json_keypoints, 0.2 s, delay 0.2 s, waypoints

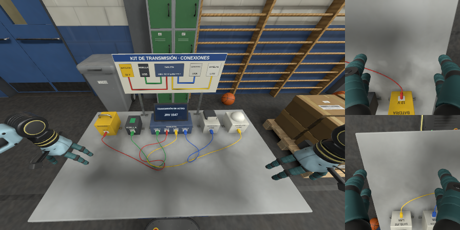R 282 -428 205, 0 0 -100, 0 100 0, 112, tips 19 -66 131, 19 66 131, -19 67 131, -19 -66 131. L 365 429 157, 0 0 -100, 3 100 0, 112, tips 19 66 131, 19 -66 131, -19 -66 131, -19 66 131. Base. Camera 134 -1 639, 71 -1 -70, -1 -100 0
{"right": {"points": [281.7, -428.7, 324.6, 281.9, -494.3, 204.5, 282.4, -362.7, 204.7], "thumb": [19.0, -66.0, 131.1], "index": [18.6, 65.7, 131.2], "middle": [-18.6, 66.6, 130.7], "ring": [-18.6, -65.7, 131.0]}, "left": {"points": [364.8, 428.9, 277.4, 366.7, 495.1, 157.6, 363.3, 363.4, 157.2], "thumb": [18.5, 66.3, 130.9], "index": [18.6, -66.1, 131.3], "middle": [-18.6, -66.4, 130.8], "ring": [-18.6, 65.8, 130.9]}, "base": [0.0, 0.0, 0.000]}

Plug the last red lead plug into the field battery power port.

{"right": {"points": [281.1, -429.2, 324.6, 281.5, -495.0, 204.5, 282.0, -363.3, 204.7], "index": [18.6, 65.6, 131.6], "middle": [-18.6, 66.5, 130.8], "ring": [-18.6, -66.0, 131.5]}, "left": {"points": [285.9, 430.9, 299.4, 285.5, 497.1, 179.5, 284.4, 365.4, 179.2], "thumb": [18.5, 65.9, 130.6], "index": [18.6, -66.1, 131.4], "middle": [-18.6, -65.9, 131.7], "ring": [-18.6, 65.6, 131.4]}, "base": [-0.1, 0.0, 0.000]}
